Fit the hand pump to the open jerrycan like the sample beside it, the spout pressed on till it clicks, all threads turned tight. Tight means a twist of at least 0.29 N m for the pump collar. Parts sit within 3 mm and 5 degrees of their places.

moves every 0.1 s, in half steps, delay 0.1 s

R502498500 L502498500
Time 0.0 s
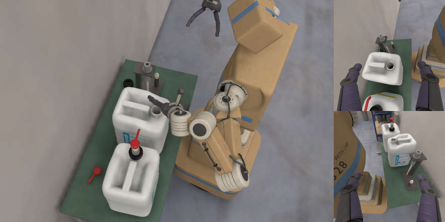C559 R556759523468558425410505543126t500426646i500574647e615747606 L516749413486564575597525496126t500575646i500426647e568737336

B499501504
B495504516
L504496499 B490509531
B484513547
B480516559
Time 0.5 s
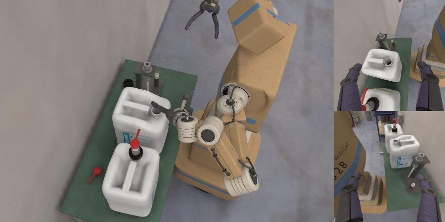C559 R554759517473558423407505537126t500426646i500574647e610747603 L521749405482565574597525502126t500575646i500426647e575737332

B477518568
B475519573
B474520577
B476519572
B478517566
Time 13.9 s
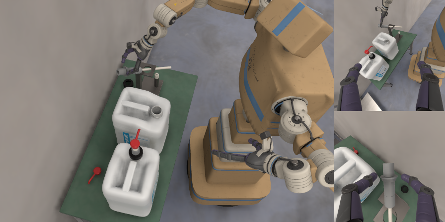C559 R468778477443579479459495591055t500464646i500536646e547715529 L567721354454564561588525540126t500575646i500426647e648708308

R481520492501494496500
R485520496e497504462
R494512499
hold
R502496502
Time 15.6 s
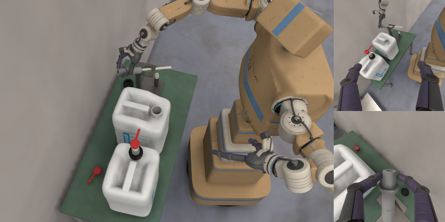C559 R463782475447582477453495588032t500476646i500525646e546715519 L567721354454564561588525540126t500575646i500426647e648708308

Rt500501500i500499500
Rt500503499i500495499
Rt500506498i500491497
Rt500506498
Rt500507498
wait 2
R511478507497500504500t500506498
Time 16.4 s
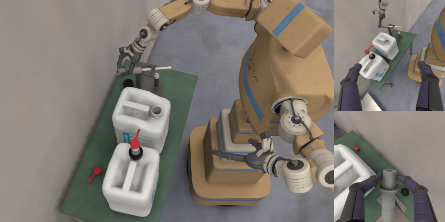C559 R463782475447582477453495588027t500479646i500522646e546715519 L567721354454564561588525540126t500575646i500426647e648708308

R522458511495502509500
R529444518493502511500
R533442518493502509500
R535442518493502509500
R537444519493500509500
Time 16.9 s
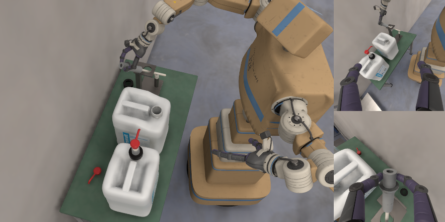C559 R467773477441577475455495589027t500479646i500522646e548711532 L567721354454564561588525540126t500575646i500426647e648708308

R537446523493500507500
R542448525493500507500
R542450525493500507500
R546452524493500507500
R546456524493500507500
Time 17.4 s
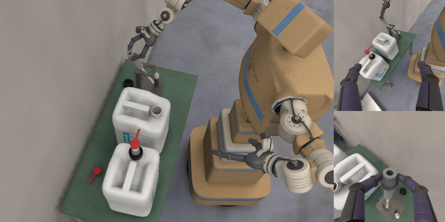C559 R477760482436571471456497590027t500479646i500522646e555706547 L567721354454564561588525540126t500575646i500426647e648708308

R548460528495500507500
R550462530495500507500
R550466528495500505500
R544472527495500505500
R537478521
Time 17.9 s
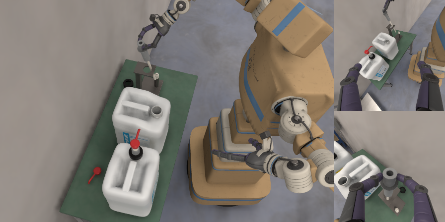C559 R488750489431565467457499590027t500479646i500522646e563704559 L567721354454564561588525540126t500575646i500426647e648708308

R522488513498500502500
R509494505
hold
hold
R502470502t500507498i500489497
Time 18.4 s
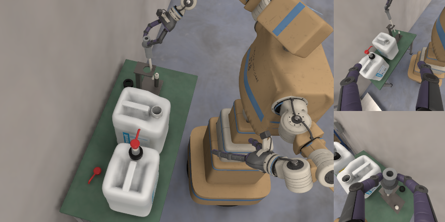C559 R493747491430563466457500590027t500479646i500522646e567704563 L567721354454564561588525540126t500575646i500426647e648708308

R504440501498500502500t500510497i500485496
R504410501497500504500i500485495
R504392501497500506500
R502384502495500509500
R503390494493500511500
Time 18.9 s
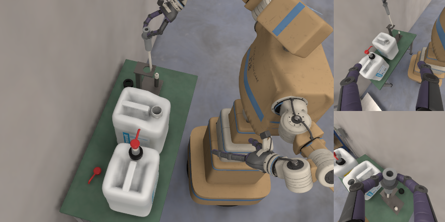C559 R493731491428560465457500590026t500479646i500522646e569697562 L567721354454564561588525540126t500575646i500426647e648708308

R509416460495494509500
R516450423499488506500
R519476399500486502500e475468445
R522488392498484502500e474472439
R524492390498484500500
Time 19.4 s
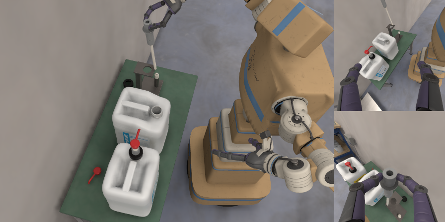C559 R495714478427555459451500587026t500479646i500522646e567688554 L567721354454564561588525540126t500575646i500426647e648708308

R526496390500484500500
R526498392500484500500
R528500389498482502500
R526502394498484500500
R523502400500486500500
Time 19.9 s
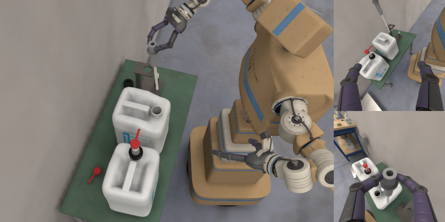C559 R501713449434555449439500579026t500479646i500522646e561683536 L567721354454564561588525540126t500575646i500426647e648708308

R518502423500488500500
R513500448498492502500
R507498477
hold
hold
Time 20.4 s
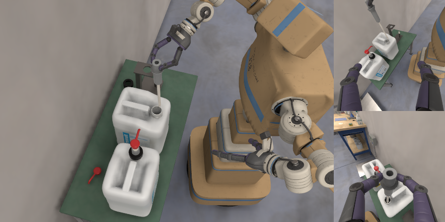C559 R505714430438554443432500574026t500479646i500522646e558682523 L567721354454564561588525540126t500575646i500426647e648708308

hold
hold
hold
R504504503495500505500
R504508503489500511500
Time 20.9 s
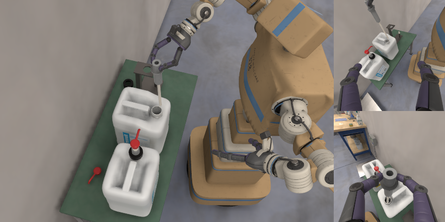C559 R505714430438554443432500574026t500479646i500522646e558682523 L567721354454564561588525540126t500575646i500426647e648708308

R503510504487500512500
R503508504489500511500
hold
hold
hold
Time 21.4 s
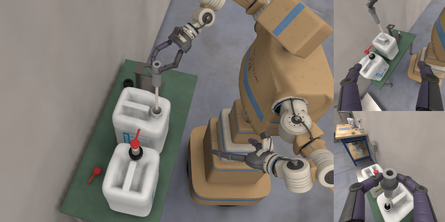C559 R505716430434544439433500574026t500479646i500522646e556687527 L567721354454564561588525540126t500575646i500426647e648708308

hold
R502498502
R502502502
R502524502500502500500
R502552502498506502500
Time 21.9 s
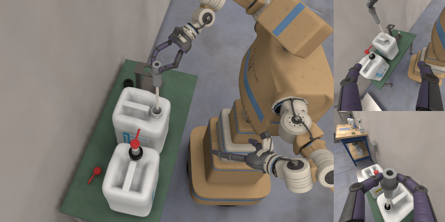C559 R505717430434544439432500574026t500479646i500522646e556687527 L567721354454564561588525540126t500575646i500426647e648708308

R502582502498508502500
R502598502498512502500
R502608502498512502500
R504612501498512502500
R504608503498512502500
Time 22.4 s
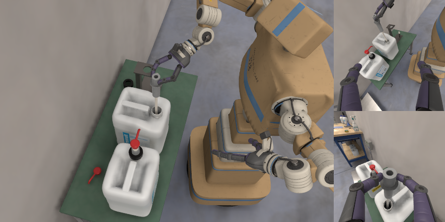C559 R505738430429542444438500579026t500479646i500522646e550698524 L567721354454564561588525540126t500575646i500426647e648708308

R504598503498512500500e484554474
R502578502498510500500e489546477
R502552502500506502500
R503526504
R503508504500502500500
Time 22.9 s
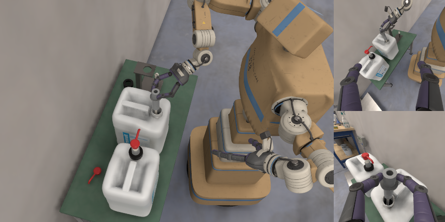C559 R505760430424541450445500584026t500479646i500522646e547711519 L567721354454564561588525540126t500575646i500426647e648708308

hold
hold
R509516505498500498500
R513536508494502497500
R511554509494502497500
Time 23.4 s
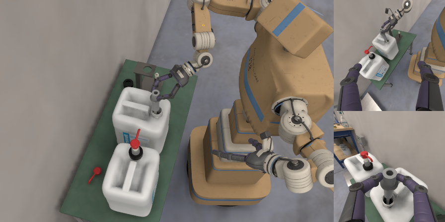C559 R505763431423541451446501584026t500479646i500522646e546713519 L567721354454564561588525540126t500575646i500426647e648708308

R507562505494504497500
R503566504494504497500
R502564502494502497500
R502552502
R504536503496500499500
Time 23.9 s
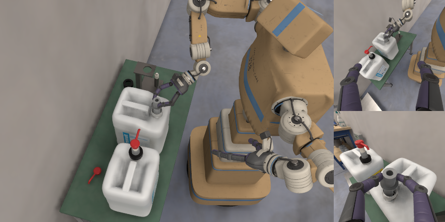C559 R506780431423541451449507586026t500479646i500522646e546721518 L567721354454564561588525540126t500575646i500426647e648708308

R504520501
R502510502
R501504504
hold
R501500506
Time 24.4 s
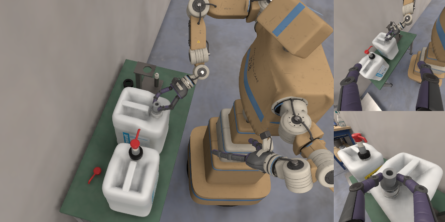C559 R506786431424541450449509586026t500479646i500521646e546722516 L567721354454564561588525540126t500575646i500426647e648708308

R501500504
R502504502502498502500
R504506499507496505500
R504506497511496507500
R504504497511496507500
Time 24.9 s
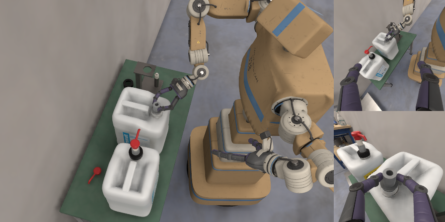C559 R506787432424541450448507585026t500479646i500521646e546721515 L567721354454564561588525540126t500575646i500426647e648708308

hold
R504498501502498502500
hold
hold
R502498502498500500500t500508497i500489497
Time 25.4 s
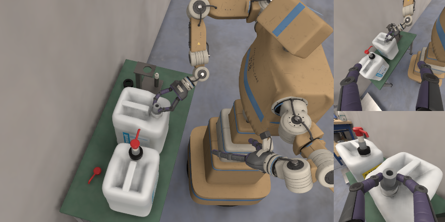C559 R507788431423541451446500584026t500479646i500521646e546721513 L567721354454564561588525540126t500575646i500426647e648708308

Rt500503499i500496499
Rt500499500i500501500
R502492502t500497500i500503500
R502468502t500495500i500505500
R497444504502500500500t500482500i500517500
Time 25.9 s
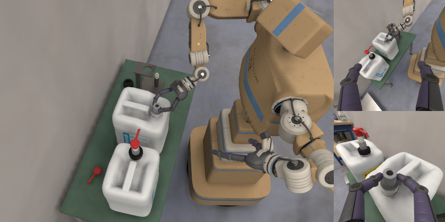C559 R507788431423541450446501584030t500477646i500524647e546721513 L567721354454564561588525540126t500575646i500426647e648708308

R474428518503504494500t500477500i500521500
R446428535505510489500t500482500
R424438554506514483500
R418458567507516479500
R418480579509516479500
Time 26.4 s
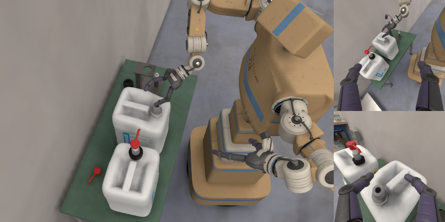C559 R497773437424547456450502587073t500455646i500544647e546716522 L567721354454564561588525540126t500575646i500426647e648708308

R423496587509516479500
R429510592507516479500
R438520597508516481500
R448530598508514481500
R454536599508514483500
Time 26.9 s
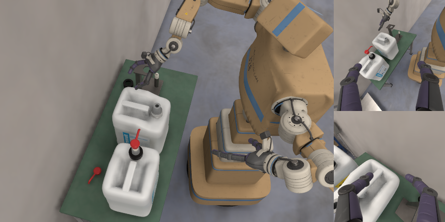C559 R478774459429564470463504593075t500454646i500545647e548712530 L567721354454564561588525540126t500575646i500426647e648708308

R461538602508514483500
R465538603506512485500
R469538605506512485500
R474538606506512485500
R478538610506512485500
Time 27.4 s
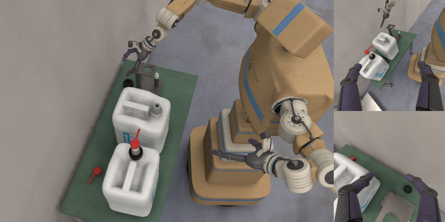C559 R467784485437575481475503597075t500454646i500545647e549715535 L567721354454564561588525540126t500575646i500426647e648708308

R480534612506512485500
R484530607506512485500
R489526598506510487500
R492518578505508491500
R497510555503506496500
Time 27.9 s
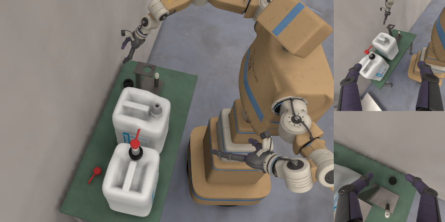C559 R462794512446584491485500599075t500454646i500545647e549719537 L567721354454564561588525540126t500575646i500426647e648708308

R500504530502502498500
hold
hold
hold
R504500499 L502500502
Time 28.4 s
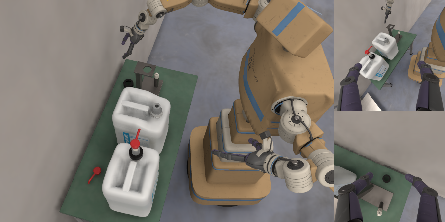C559 R461795520448585494486499599075t500454646i500545647e549720537 L567721354454564561588525540126t500575646i500426647e648708308

R502510502e497512494 L502510502e496510499
R502524502e497524494 L503522504e496524499
R502538502e496536497 L503536504e496536501
R504546501e496546499 L500546502e498544500
R504548501e496548499 L502548502e498544502
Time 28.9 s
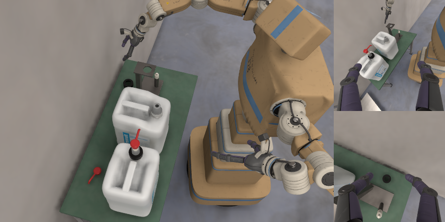C559 R461800519448585494487499599075t500454646i500545647e549724537 L567725354454564561588525540126t500575646i500426647e648713308

R502540502e496542497 L502542502e496540503
R502540502500500500500e496542497 L504540501e496540501
R502534502e496538499 L502534502e494536499
R502532502e496534499 L503532504e496532501
R504530501e496532501 L503530504e494532501
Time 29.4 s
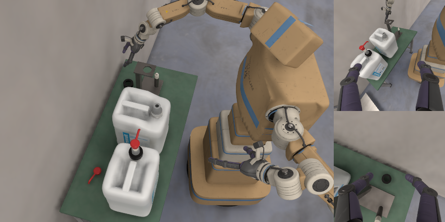C559 R461812519449586494487499599075t500454646i500545647e548734537 L567737354454564561588525540126t500575646i500426647e649724309

R504532501e496536501 L502530502e494534501
R502534502e496538501 L502534502e494536501
R502538502e496540501 L502536502e496536501
R502532502e496536501 L503532504e496534501
R502530502e496536501 L503530504e494532501
